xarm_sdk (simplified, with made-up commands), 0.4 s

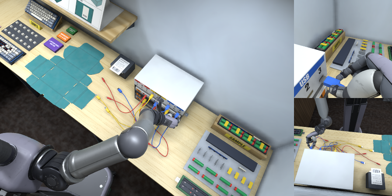R 501 -474 190, 68 -17 -71, -29 -96 -4, 5, tips 14 27 104, 13 51 106, 5 38 53, -8 36 47. Base. Camera 81 -424 1130, 44 12 -89, 36 -93 5
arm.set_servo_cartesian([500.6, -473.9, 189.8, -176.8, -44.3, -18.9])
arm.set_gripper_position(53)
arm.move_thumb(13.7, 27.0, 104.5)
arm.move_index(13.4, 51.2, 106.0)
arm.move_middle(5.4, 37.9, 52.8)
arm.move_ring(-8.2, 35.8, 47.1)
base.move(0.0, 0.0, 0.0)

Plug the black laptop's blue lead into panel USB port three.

arm.set_servo_cartesian([503.3, -474.3, 189.9, -176.8, -44.3, -18.9])
arm.set_gripper_position(0)
arm.move_thumb(14.7, 34.4, 102.5)
arm.move_index(14.5, 43.0, 103.8)
arm.move_middle(5.4, 37.4, 52.7)
arm.move_ring(-8.3, 35.7, 47.3)
